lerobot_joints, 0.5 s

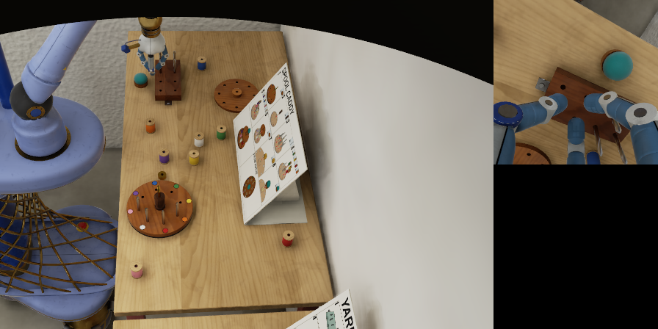R joints -21 32 32 106 -21 48 -24, 371 322 122, -1 0 -100, 5 100 0, 20, tips 0 -18 146, 15 9 146, -15 9 146. Torso joints 533. Base. Camera 482 -1202 1512, 10 62 -78, 100 -7 7
{"j1.pos": -20.9, "j2.pos": 31.8, "j3.pos": 31.9, "j4.pos": 106.1, "j5.pos": -21.4, "j6.pos": 48.4, "j7.pos": -24.0, "grip.pos": 14, "thumb_x.pos": 0.0, "thumb_y.pos": -18.2, "thumb_z.pos": 146.2, "index_x.pos": 15.4, "index_y.pos": 9.2, "index_z.pos": 146.3, "middle_x.pos": -15.0, "middle_y.pos": 9.2, "middle_z.pos": 146.1, "t1.pos": 533.4, "forward.pos": 0.0, "left.pos": 0.0, "turn_left.pos": 0.0}

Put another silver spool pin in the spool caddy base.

{"j1.pos": -29.0, "j2.pos": 42.0, "j3.pos": 31.1, "j4.pos": 88.9, "j5.pos": -24.0, "j6.pos": 55.9, "j7.pos": -24.1, "grip.pos": 14, "thumb_x.pos": 0.0, "thumb_y.pos": -18.2, "thumb_z.pos": 146.2, "index_x.pos": 15.5, "index_y.pos": 9.3, "index_z.pos": 146.2, "middle_x.pos": -15.1, "middle_y.pos": 9.3, "middle_z.pos": 146.1, "t1.pos": 533.4, "forward.pos": 0.2, "left.pos": 0.0, "turn_left.pos": 0.0}
